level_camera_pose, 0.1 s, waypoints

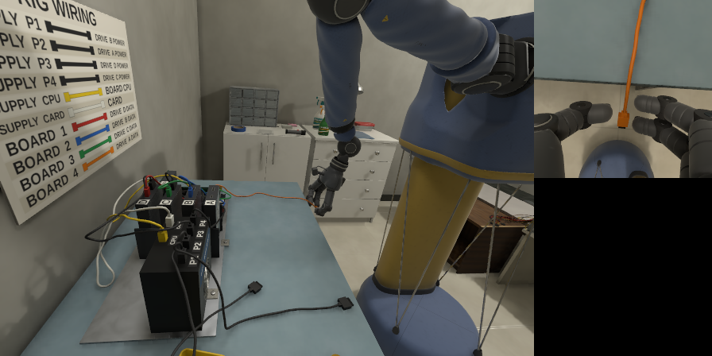R 214 463 777, -31 95 -3, -10 0 99, 25, tips 0 -25 159, 15 23 160, -15 23 160. Base. Camera 1231, 3 41 91, 100 -7 0
R553616444469595497490500599025t500500500i500500500m500500500 B500500500

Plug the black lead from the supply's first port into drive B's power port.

R553616444470595497490500599017t500504500i500496500m500496500
